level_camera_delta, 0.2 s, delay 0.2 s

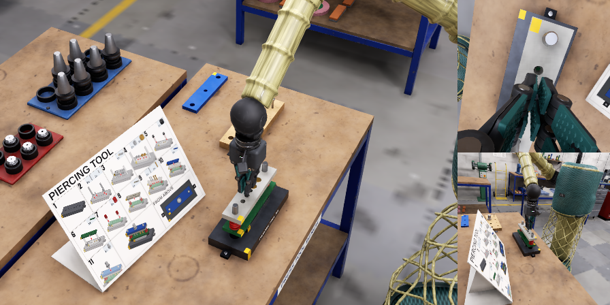R 46 1221 1183, 0 100 0, -88 0 47, 5. Base. Camera 1387, 0 68 73, 100 0 0

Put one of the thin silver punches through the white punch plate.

R500511500500500500495 B500500500
